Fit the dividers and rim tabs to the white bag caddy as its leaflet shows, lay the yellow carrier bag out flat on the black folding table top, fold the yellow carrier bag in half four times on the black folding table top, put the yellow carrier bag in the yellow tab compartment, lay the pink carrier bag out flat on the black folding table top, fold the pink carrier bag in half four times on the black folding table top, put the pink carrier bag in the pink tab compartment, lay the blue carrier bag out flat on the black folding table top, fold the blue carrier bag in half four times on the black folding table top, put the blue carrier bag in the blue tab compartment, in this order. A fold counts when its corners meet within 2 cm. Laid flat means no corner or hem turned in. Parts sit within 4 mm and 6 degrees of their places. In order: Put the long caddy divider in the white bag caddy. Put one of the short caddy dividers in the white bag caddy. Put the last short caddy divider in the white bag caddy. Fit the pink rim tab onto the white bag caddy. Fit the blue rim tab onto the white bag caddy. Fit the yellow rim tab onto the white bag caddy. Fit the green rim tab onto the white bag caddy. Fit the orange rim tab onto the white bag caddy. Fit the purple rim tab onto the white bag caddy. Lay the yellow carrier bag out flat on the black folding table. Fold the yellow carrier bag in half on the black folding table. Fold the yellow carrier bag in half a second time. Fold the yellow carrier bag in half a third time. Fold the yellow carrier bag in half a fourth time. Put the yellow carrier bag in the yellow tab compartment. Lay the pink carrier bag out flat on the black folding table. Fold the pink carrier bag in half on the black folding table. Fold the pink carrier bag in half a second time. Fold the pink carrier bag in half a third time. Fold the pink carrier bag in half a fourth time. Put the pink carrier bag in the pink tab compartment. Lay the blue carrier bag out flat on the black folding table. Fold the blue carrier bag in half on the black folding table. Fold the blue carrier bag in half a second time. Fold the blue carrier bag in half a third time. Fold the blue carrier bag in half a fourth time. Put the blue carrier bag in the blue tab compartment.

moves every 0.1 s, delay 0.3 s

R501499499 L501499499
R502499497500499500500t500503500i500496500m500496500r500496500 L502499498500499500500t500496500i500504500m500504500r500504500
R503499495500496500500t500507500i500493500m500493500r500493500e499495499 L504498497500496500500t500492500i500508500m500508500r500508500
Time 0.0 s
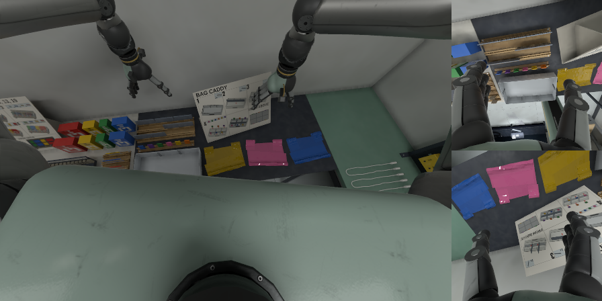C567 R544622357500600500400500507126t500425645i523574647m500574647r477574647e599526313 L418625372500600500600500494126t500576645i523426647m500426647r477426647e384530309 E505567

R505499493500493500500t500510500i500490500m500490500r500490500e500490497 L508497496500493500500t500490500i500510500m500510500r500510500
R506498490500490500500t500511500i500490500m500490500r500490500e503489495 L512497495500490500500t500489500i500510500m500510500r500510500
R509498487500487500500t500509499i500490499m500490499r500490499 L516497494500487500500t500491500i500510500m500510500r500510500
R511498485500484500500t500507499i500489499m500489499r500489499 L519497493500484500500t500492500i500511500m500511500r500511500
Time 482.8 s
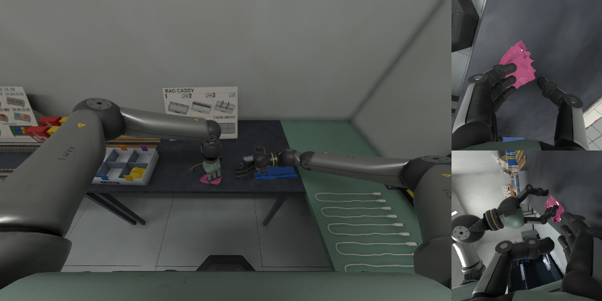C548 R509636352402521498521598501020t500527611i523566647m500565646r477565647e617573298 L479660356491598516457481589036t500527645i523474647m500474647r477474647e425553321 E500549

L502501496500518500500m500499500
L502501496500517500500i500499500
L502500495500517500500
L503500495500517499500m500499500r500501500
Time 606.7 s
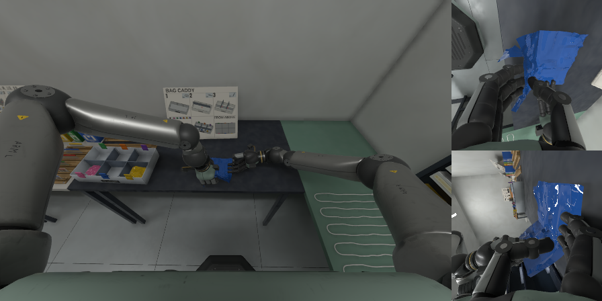C548 R500647366402520499520598500019t500527611i523564647m500564647r477564647e601583307 L482646343514596523502476597000t500510645i523489647m500492646r477490647e407543316 E500549

L501496514492501500500
L502496514495501500500
L501497515496501501500
L501498515495501501500
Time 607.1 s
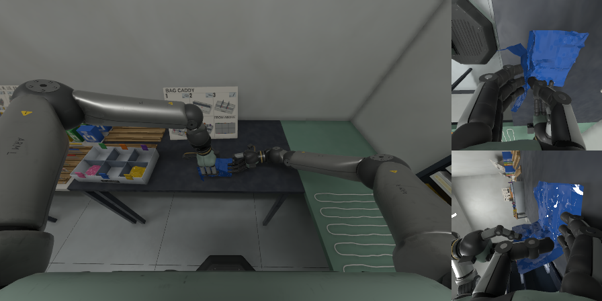C548 R500647366402520499520598500019t500527611i523564647m500564647r477564647e601583307 L483643350514599504504495600000t500510645i523489647m500492646r477490647e412541317 E500549

L501499515495501500500
L501499515496501500500
L501499514496501501500
L501500513497501501500
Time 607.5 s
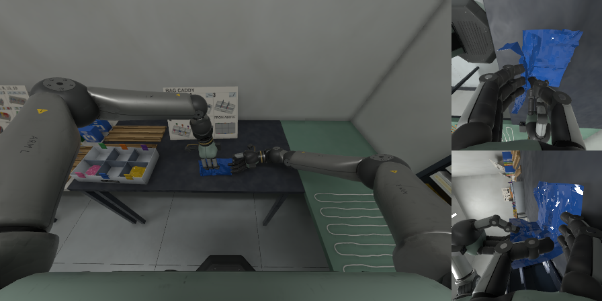C548 R500647366402520499520598500019t500527611i523564647m500564647r477564647e601582307 L484642357513599496505504600000t500510645i523489647m500492646r477490647e418541319 E500549

L501503514497501500500
L500505514497501500500
L501507514497501500500
L501508513498501500500
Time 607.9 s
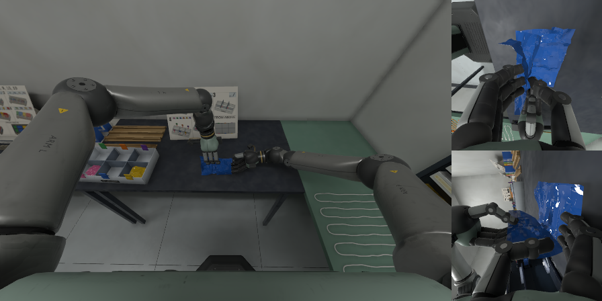C548 R500647366402520499520598500019t500527611i523564647m500564647r477564647e601582307 L484642363513599490507509599000t500510645i523489647m500492646r477490647e426542321 E500549

L500509512498501500500
L500509511498501501500
L501509510
L500510509499500500500
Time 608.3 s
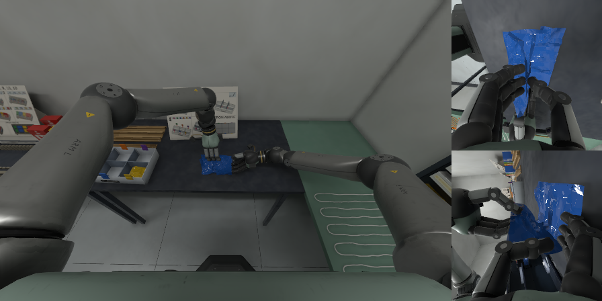C548 R500647366402520499520598500019t500527611i523564647m500564647r477564647e601582307 L485645370512598484509515599000t500510645i523489647m500492646r477490647e436546322 E500549

L499512507499500500500
L500512506499501500500
L500512504
L500510503
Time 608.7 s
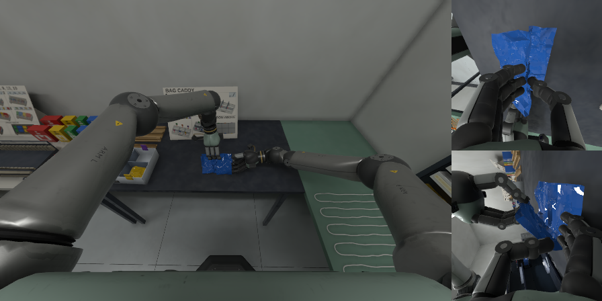C548 R500647366402520499520598500019t500527611i523564647m500564647r477564647e601582307 L485649374512598482510517598000t500510645i523489647m500492646r477490647e447551322 E500549

L499509502e511512496
L498508501e508510497
L498507500500500500500e508510498
L499506499e508511497
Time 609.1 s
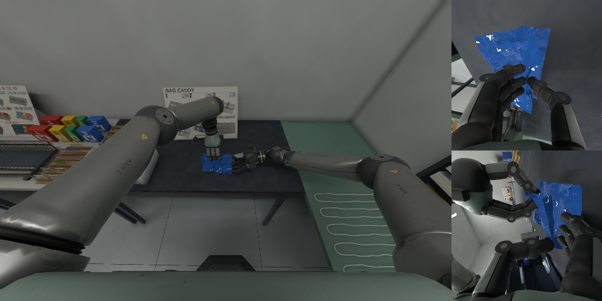C548 R500647365402520499520598500019t500527611i523564647m500564647r477564647e601582307 L485655378512597480511519598000t500510645i523489647m500492646r477490647e456558321 E500549

L499503498500500500500e505507498
Le502503499
hold
hold
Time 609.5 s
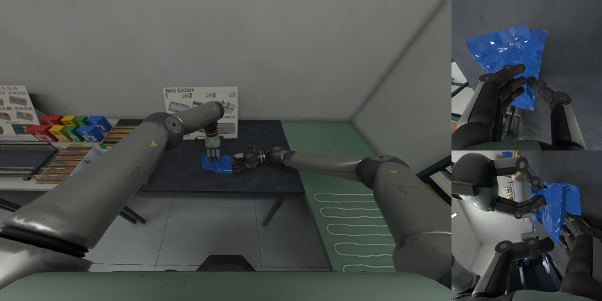C548 R500647366402520499520598500019t500527611i523564647m500564647r477564647e601583307 L485658379511597480511519598000t500510645i523489647m500492646r477490647e459562320 E500549

hold
hold
L497500497
hold
hold
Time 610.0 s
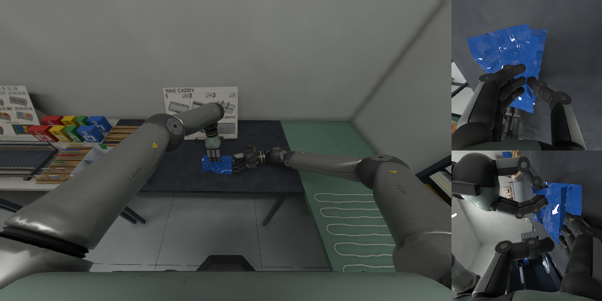C548 R500647366402520499520598500019t500527611i523564647m500564647r477564647e601583307 L485659379511597479511519597000t500510645i523489647m500492646r477490647e459562320 E500549

hold
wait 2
Le499499501
Le495494502
hold
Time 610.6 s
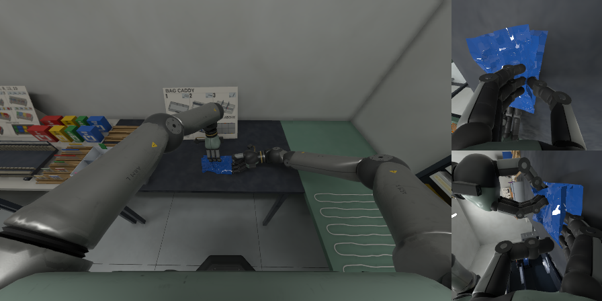C548 R500647366402520499520598500019t500527611i523564647m500564647r477564647e601583307 L485659379511597479511519597000t500510645i523489647m500492646r477490647e459562320 E500549

L499498499500501500500e502499500
L500499500501503500500e504502499
L500499500501504500500e509509497
L500500500501504499500e513517495
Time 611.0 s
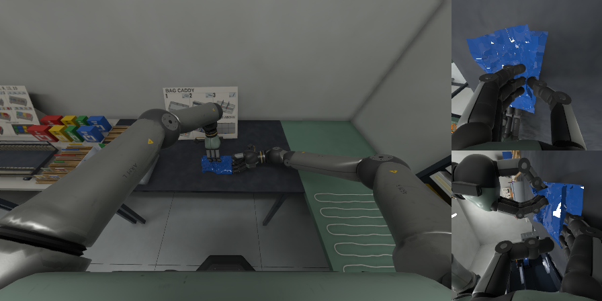C548 R500647366402520499520598500019t500527611i523564647m500564647r477564647e601583307 L485659379511597479511519597000t500510645i523489647m500492646r477490647e457559321 E500549

L500500499501504499500
L501499498501503499500e507509497
hold
L499499497500501500500
